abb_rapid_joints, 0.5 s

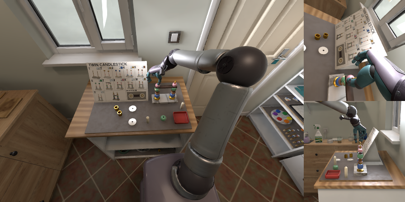R joints 24 34 33 87 19 43 -69, 599 90 220, 0 0 -100, 54 84 0, 49, tips 15 16 124, 24 80 126, 6 79 125, -10 40 66, -21 39 59. Torso joints 704. Base. Head -4 52. Camera 17 148 753, 62 -4 -78, -7 -100 0
MoveAbsJ [24.5,34.4,32.8,87.0,18.9,43.0,-69.0], vmax, fine, tool0;
g_MoveTo 48.8;
Set_thumb [15.1,15.7,124.4];
Set_index [23.5,79.8,125.6];
Set_middle [6.1,79.1,125.4];
Set_ring [-9.7,40.0,66.3];
Set_little [-21.4,39.1,59.3];
Set_torso [704.2];
Set_base [0.0,0.0,0.0];
Set_head [-4.1,51.6];

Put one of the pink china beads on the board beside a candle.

MoveAbsJ [25.9,33.5,31.3,84.7,19.0,45.1,-66.8], vmax, fine, tool0;
g_MoveTo 43.8;
Set_thumb [15.3,17.6,123.9];
Set_index [24.3,76.3,125.3];
Set_middle [6.1,76.9,124.9];
Set_ring [-9.7,40.1,66.1];
Set_little [-21.4,39.1,59.8];
Set_base [-0.2,0.1,0.0];
